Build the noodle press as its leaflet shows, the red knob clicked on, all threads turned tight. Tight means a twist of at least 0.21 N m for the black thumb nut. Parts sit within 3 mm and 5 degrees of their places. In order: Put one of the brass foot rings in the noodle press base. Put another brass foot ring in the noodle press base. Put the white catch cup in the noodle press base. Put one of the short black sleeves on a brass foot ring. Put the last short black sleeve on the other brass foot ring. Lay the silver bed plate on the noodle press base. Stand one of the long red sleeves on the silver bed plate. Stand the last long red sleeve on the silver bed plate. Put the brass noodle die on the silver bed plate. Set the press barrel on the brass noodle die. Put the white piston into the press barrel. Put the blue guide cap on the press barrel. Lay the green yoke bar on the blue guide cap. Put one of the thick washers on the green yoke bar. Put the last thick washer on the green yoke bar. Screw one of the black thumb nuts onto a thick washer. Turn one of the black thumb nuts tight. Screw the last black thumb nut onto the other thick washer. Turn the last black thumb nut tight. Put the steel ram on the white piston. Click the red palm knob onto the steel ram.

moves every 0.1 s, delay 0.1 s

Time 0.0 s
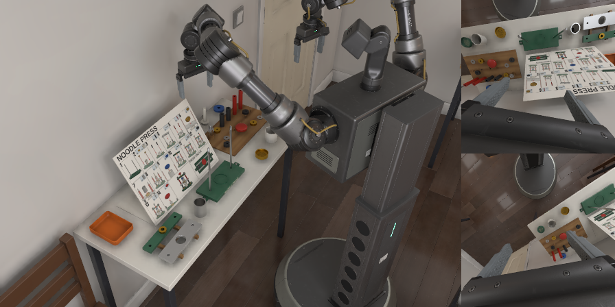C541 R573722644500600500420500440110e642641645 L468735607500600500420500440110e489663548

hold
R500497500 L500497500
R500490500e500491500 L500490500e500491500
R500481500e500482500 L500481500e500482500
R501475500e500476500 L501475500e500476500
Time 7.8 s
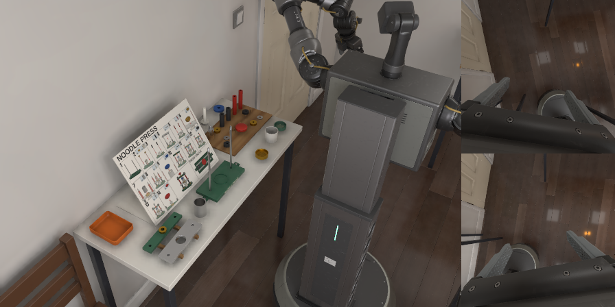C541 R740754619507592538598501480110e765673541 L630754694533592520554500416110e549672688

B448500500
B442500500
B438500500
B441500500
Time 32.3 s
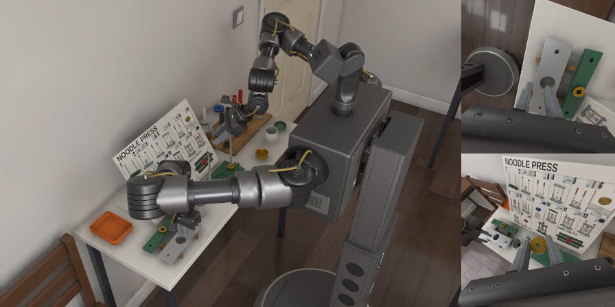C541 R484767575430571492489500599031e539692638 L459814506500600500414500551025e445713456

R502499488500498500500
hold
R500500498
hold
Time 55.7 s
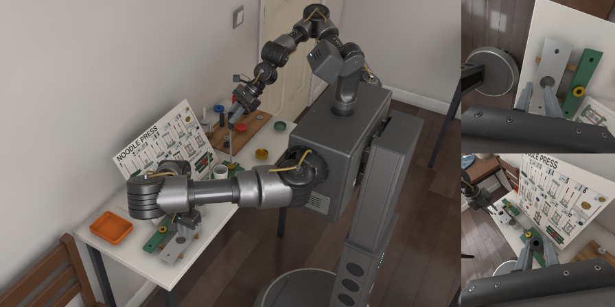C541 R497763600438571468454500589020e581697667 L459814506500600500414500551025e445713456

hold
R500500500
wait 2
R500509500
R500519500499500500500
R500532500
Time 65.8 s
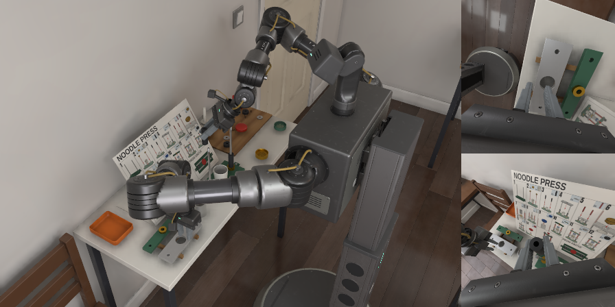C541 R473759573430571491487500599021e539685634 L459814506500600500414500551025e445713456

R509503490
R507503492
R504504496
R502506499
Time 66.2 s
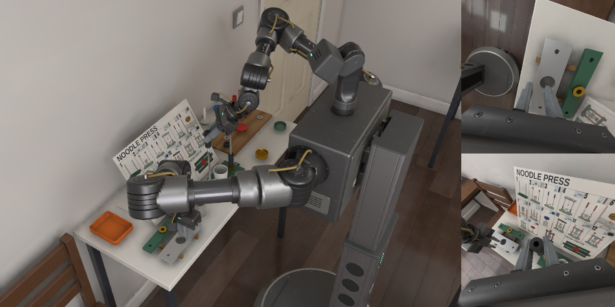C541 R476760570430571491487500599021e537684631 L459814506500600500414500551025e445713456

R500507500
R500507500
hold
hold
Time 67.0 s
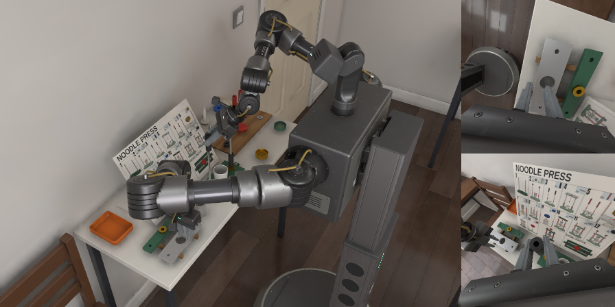C541 R476764570430571491487500599021e535688631 L459814506500600500414500551025e445713456

R502541500
R502547500
R502549500
R502551500
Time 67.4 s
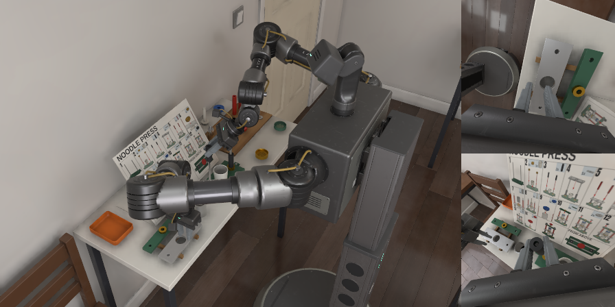C541 R476778570430571491487500599021e532700632 L459814506500600500414500551025e445713456

R502550500e501547506
R502549500
R502546500
R502540500
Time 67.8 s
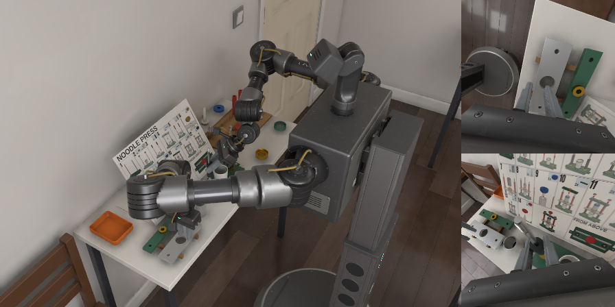C541 R476798570430571491488500599021e532719634 L459814506500600500414500551025e445713456

R502531501
R502521500
R502515500500499500513
R502508500
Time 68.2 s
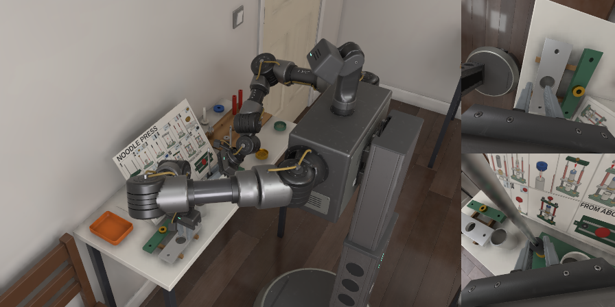C541 R476811570430571491487500599021e534731635 L459814506500600500414500551025e445713456

R502504500500500499500
hold
hold
hold
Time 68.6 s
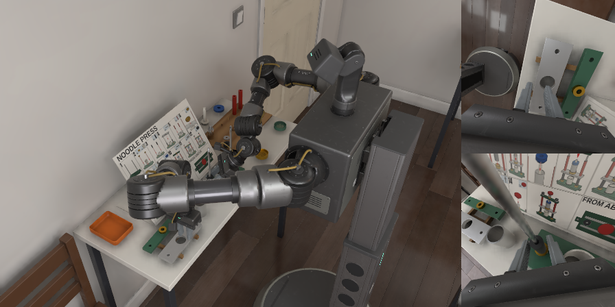C541 R477813569430571491487500599034e534733635 L459814506500600500414500551025e445713456

R508491502 L501508501
R516483503 L502516502
R520479503e501483507 L502522501
R518482502e499483503 L500522500
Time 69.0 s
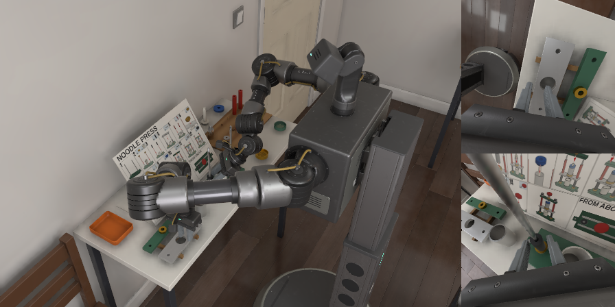C541 R480810570430571491487500599034e535731637 L459817506500600500414500551025e445715457

R511488501e498488501 L500519499
R505495500500500500500e500496500 L500514500
Re500500500 L500507501
hold
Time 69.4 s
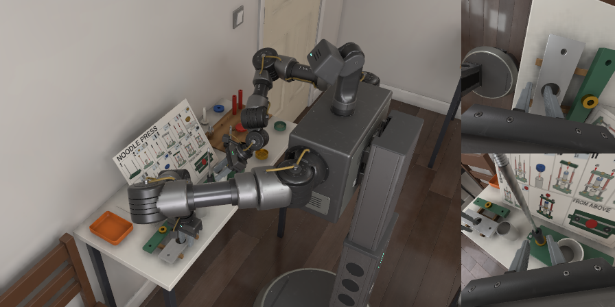C541 R484805570430571491487500599034e535726637 L459825506500600500414500551025e445721458

R500500501
L500500500500500500476
hold
hold
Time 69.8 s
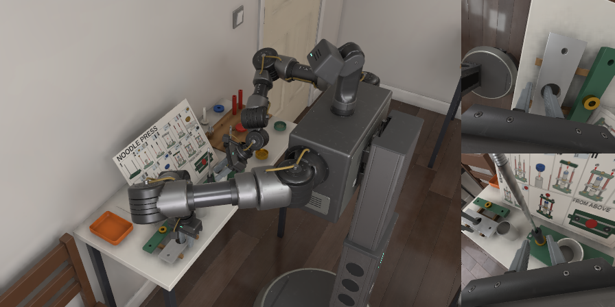C541 R484805571430571491487500599034e535726638 L459826506500600500414500551021e444721459

hold
hold
hold
R501489500500500498500 L500488500
R501476502500501496500 L501475501
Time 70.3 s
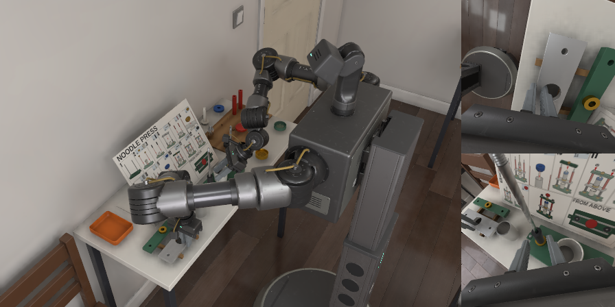C541 R485804571431572491487500599034e535725637 L459825506500600500414500551010e445720458

R502461507501502493500 L501460503
R503455514502502491500e498437493 L503451505e501466499
R504454526502503489500 L505445511e502460505
R504459538501504488506 L508443517e503459511
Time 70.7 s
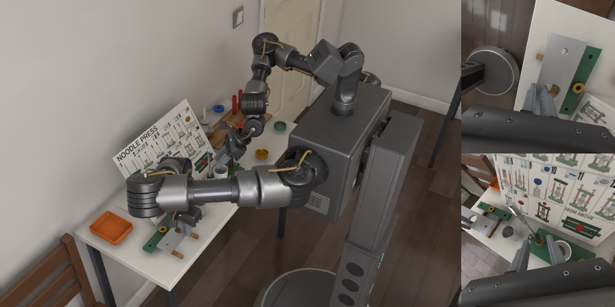C541 R485790574437578493489500599034e533710635 L460810508500600500414500551010e445712457

R505469548501504487500 L510445523499501500500e504460518
R505477554501503488500 L511447528e505461522
R505486557501503488500 L512450533e507463528
R506491558501504488500 L513453536e509464532
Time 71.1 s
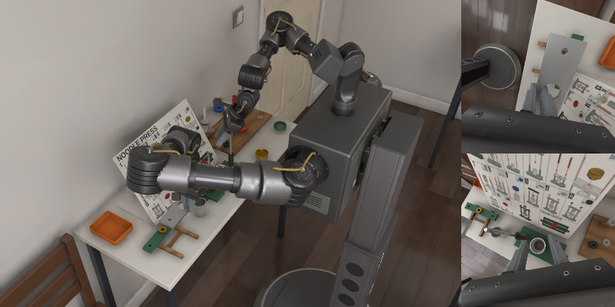C541 R487778596452588497495500600040e548692647 L464786518500600500414500552010e447693466

R506496558501504488500 L514457540500501500500e510468535
R506498559500504488500 L514461544e514465539
R507501559500504489500 L514468548e518465544
R507503559500504490500 L513472552e519471546
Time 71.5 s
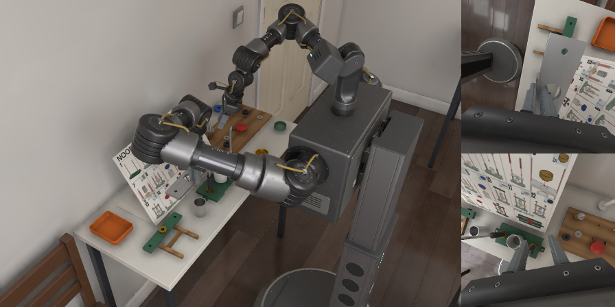C541 R489777619467594499500501600040e558690654 L470771535500600499415501552010e452679481

R508505559500504490500 L514478555501501500500e519482548
R508506557500504491500 L515484555e519490549
R508508557500504491500 L515491556e520496551
R508509557500504492500 L516496557501501500500e522500552
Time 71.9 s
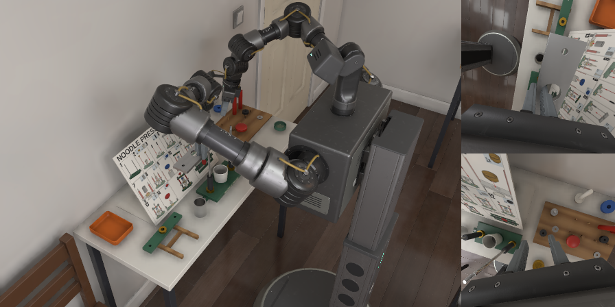C541 R492779639478598500505501600040e562691657 L475765554500600499415501553010e458675496

R509510557500504493500 L517502555
R510511557500504493500 L517505551
R511513556500504493500 L514506540
R510514555501504494500 L510506528
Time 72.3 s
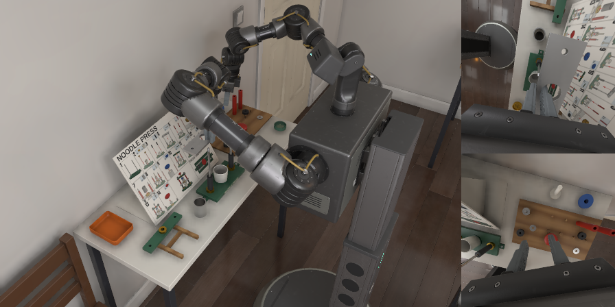C541 R496783662489599500510501599040e563694658 L481766576501600499416501554010e467676516

R511515554501503494500e488519497 L505505516
R512516553500503495500e484523495 L503504509
R513518551500503496500e480528492
R514520548500503496500e475533488 L501500501500501501500
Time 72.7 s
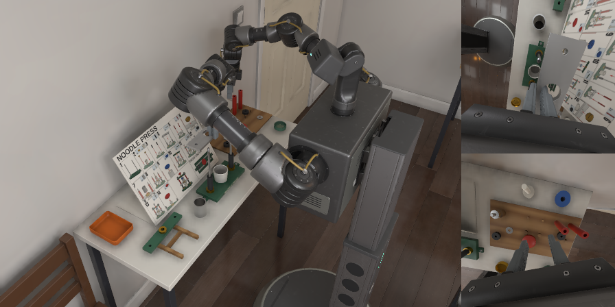C541 R500790683496600500515501599040e558701657 L483768582501600500416501554010e471679524

R512518537501502497500e477532486
R509515524501501498500
R504508512
hold
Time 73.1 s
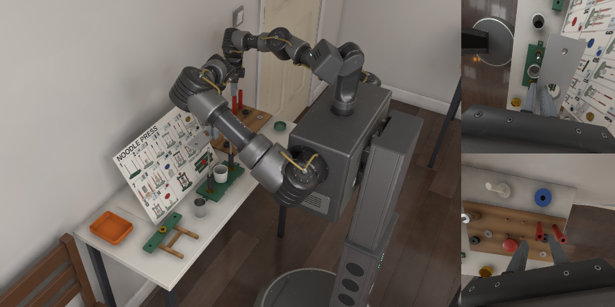C541 R505797697500600499517501599040e549713652 L483768582500600500416500554010e471679525

hold
hold
hold
hold
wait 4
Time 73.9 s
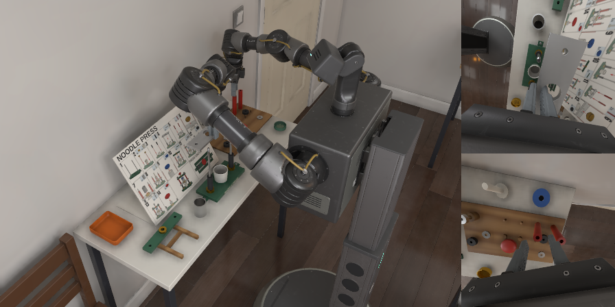C541 R505797697500600500517500599040e548714652 L484768582500600500416500554010e471679525

L500499499
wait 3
L510500500
L520501501
R501499500 L524502501500500500500
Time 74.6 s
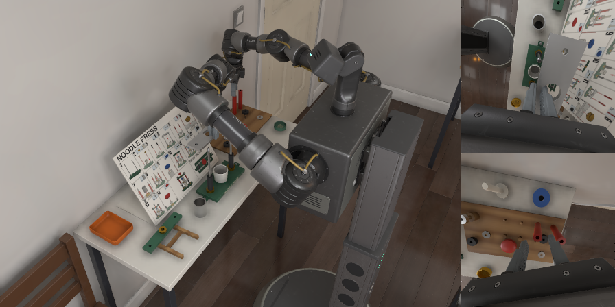C541 R505797697500600500517500599040e548714652 L484768582500600500416500554010e471679525

L522502501
L516501500
L510501500
L505502500
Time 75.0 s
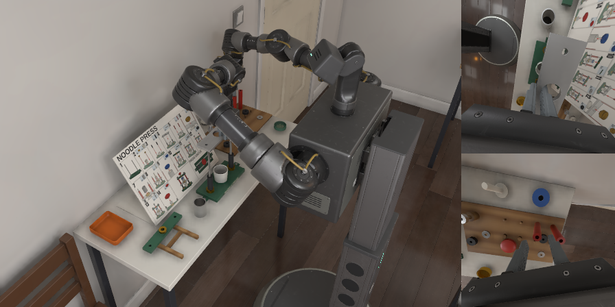C541 R505797697500600500517500599040e548714652 L493769582500600500416500554010e473680527

L502505500
L501506500
L500506500
hold
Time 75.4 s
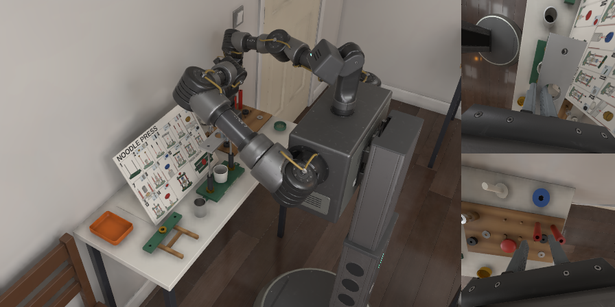C541 R505797697500600500517500599040e548714652 L494771583500600500416500554010e473681528

hold
hold
L500508499e500503502
L500520499e498510504
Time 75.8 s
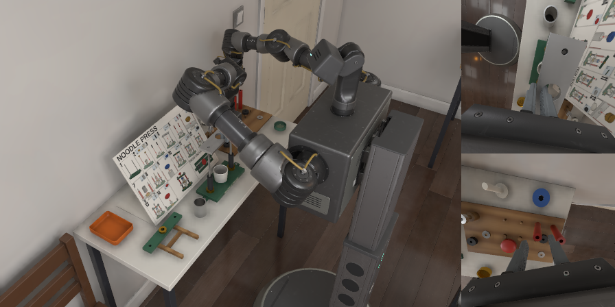C541 R505797697500600500517500599040e548714652 L494772583500600500416500554010e473682529

L500534499e496521507
L500543499e495530509
L500549499e496536511
L500549499e497535510
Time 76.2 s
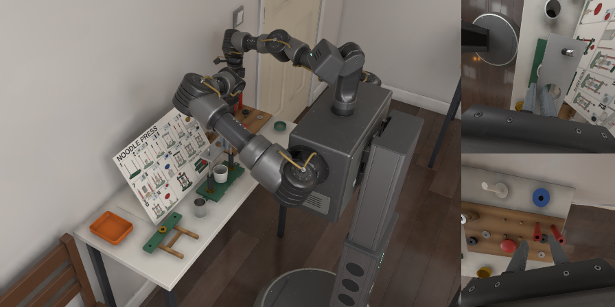C541 R505797697500600500517500599040e548714652 L494786583500600500416500554010e471693532

L500543499e499531509
L500533499e500523506
L500524499
L500516499500500500515
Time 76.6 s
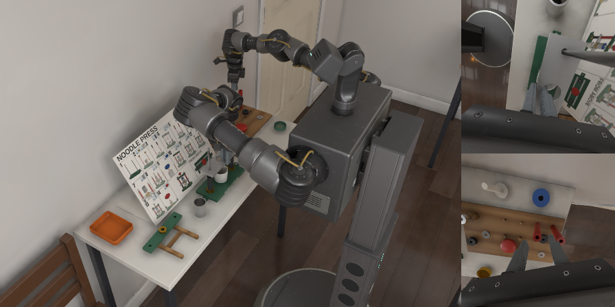C541 R505797697500600500517500599040e548714652 L494802582500600500416500554010e471703535

L500509499
hold
hold
hold
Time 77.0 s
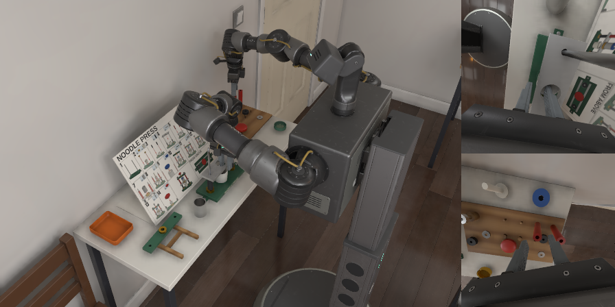C541 R505797697500600500517500599040e548714652 L494806582500600499416501554025e471705535

hold
R501508499 L500492500
R501516498 L500486500
R501522498 L500487500
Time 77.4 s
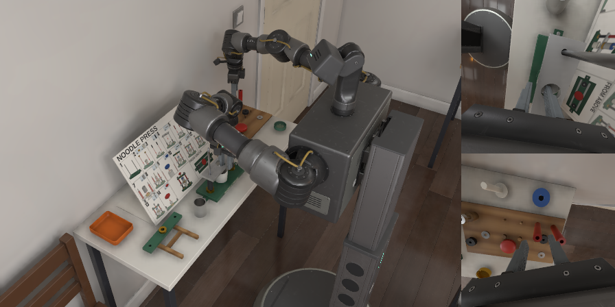C541 R505800697500600500517500599040e549716652 L494803582500600500416501554025e471703535

R500521500
R500519500
R500514500
R500508500
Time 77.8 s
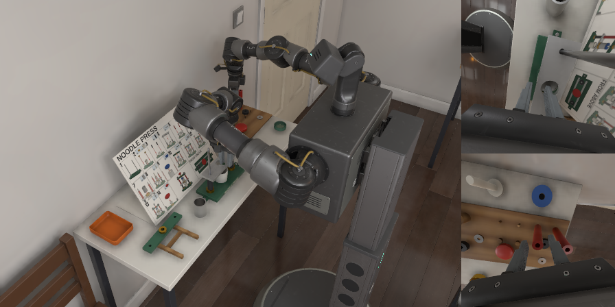C541 R505807697500600500517500599040e548720651 L494802582500600500416501554025e471702534

hold
hold
R500499499500500500468
hold
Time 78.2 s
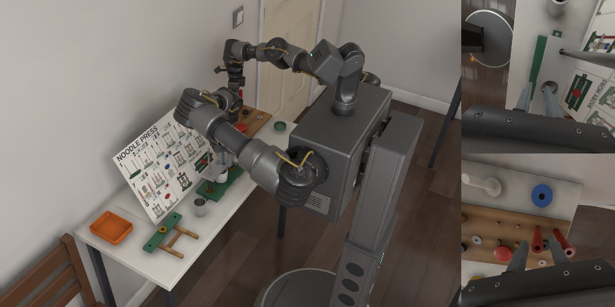C541 R505808697500600500517500599039e548722651 L494802582500600499416501554025e471702534

hold
R500500500
hold
L500500500
hold
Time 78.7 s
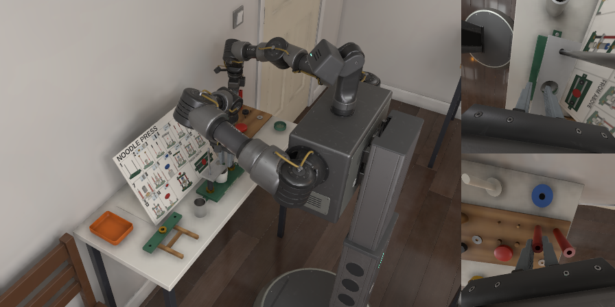C541 R505808697500600500517500599018e548722651 L494802582500600500416501554025e471702534

hold
hold
hold
R499500500
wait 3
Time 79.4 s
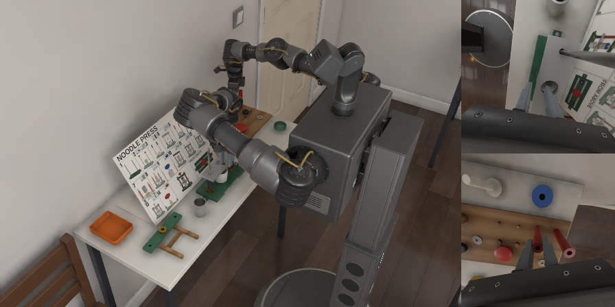C541 R505808697500600500517500599018e547722651 L494802582500600499416501554025e471702534

R500490500 L499489498499503501500
R500479500 L496477496498508502500
R500472499 L490465491496513503500
R501473496 L484462486495516504540
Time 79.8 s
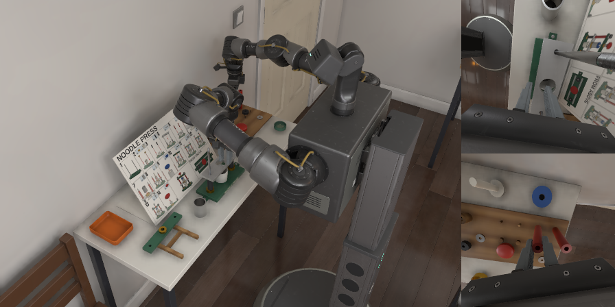C541 R505803697500600500517500599018e548719651 L493796582499600498420500560025e472699534

R500476485500501500500 L478465482495518505540
R500478473 L475470481495518505538e503467488
R499476460 L472476479495518506500
R500472452 L470480478495519506500
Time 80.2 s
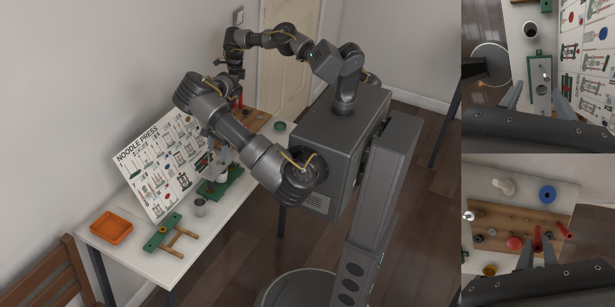C541 R505794690500600500518500598018e553709655 L484783575491599492437500577066e472686530

R501470447499501500500 L469487476496519507500
R501470446499502500500e518470504 L469493474496519507500
R501470447e509466497 L471500472497518507500
R502471447499502499500e506467494 L474504470497518507500
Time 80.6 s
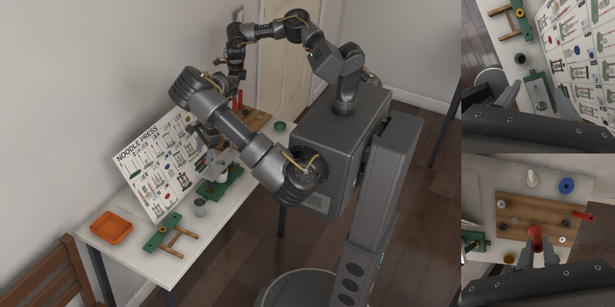C541 R505782670499600501519500598018e563698660 L472779565480597491459500591068e471678523

R502471447499502499500e504467491 L477507466498519507500
R502470446499502500500e500470489 L480508463498519508500
R502470446499502500500e497473487 L482509460498519508500
R501471446499502499500e495471483 L482509458499518508500e478508469
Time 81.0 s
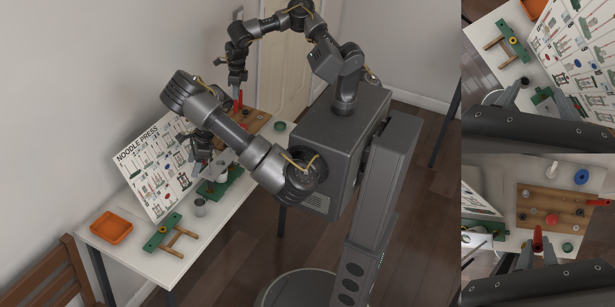C541 R506771649499600501521500598018e565685657 L463781552468595495483500599068e466676515

R500472446499502499500e492471480 L482509454500517507500e475512462
R498472445499502499500 L483508454500516507500
R497473445499502499500e488474476 L486507460500513505500
R498474446499502499500e487472472 L491505472500509504500
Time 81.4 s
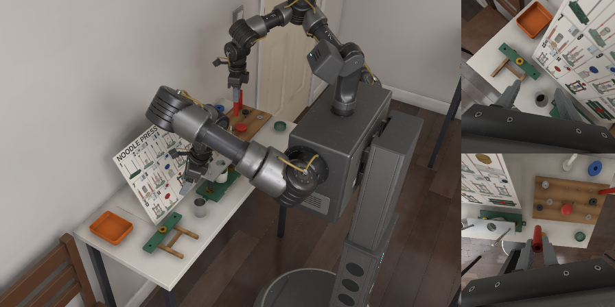C541 R505759628499600500524500597018e562675650 L456785534459591503507500600068e458679502

R497477447499502500500e486475471 L496503485
R496480449499502500500
R496485459
R496490470
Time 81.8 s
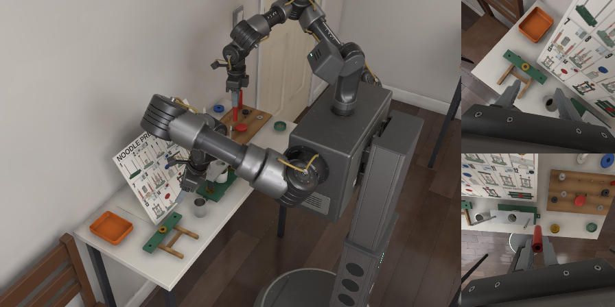C541 R504751608500600500526500596018e557665639 L455786529457590506512500599068e455680495

R497495481
R499498488 L500500500
R499499494
R500500498
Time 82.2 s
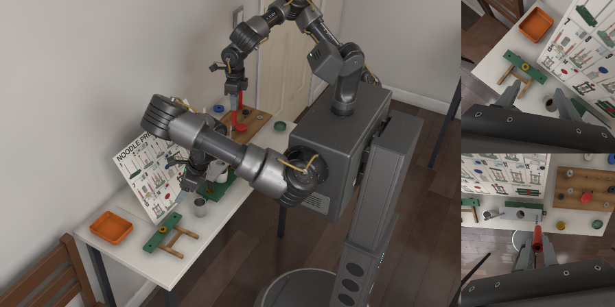C541 R503749601500600500527500596018e554663635 L455786529457590505512500599068e455680495

hold
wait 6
R496502501
R492503502
R491504502
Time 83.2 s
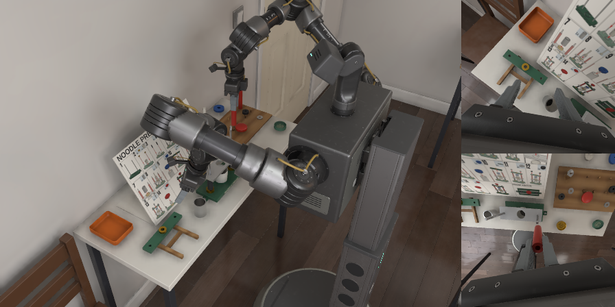C541 R502749601500600499526501596018e553664634 L455786529457590505512500599068e455680495

R493503502
R496503501
R499503500
R501504500
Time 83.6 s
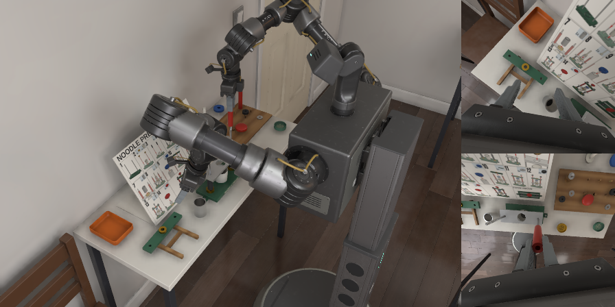C541 R499751601500600499526501596018e551665633 L455786529457590505512500599068e455680495

R501505500
R500505500
R500505500
hold
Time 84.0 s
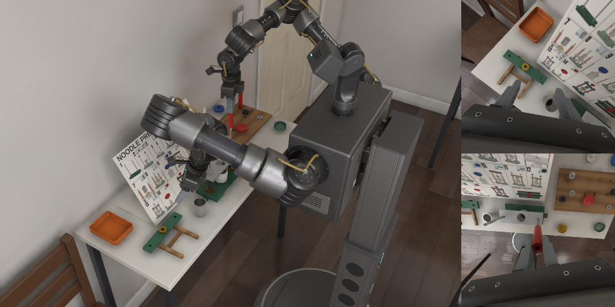C541 R500753601500600499527501596018e551666634 L455786529457590505512500599068e455680495

hold
hold
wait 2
R500508500
R500519500
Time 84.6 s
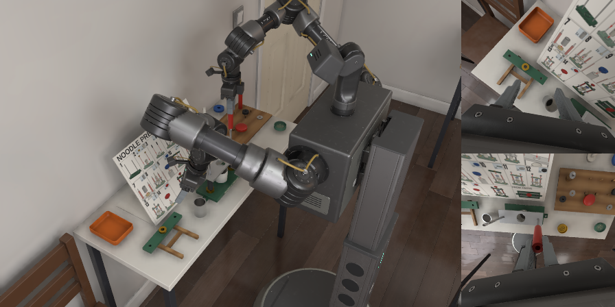C541 R500753601500600499526501596018e551667634 L455786529457590505512500599068e455680495

R500532500
R500541500
R500546500e486527504
R500546500
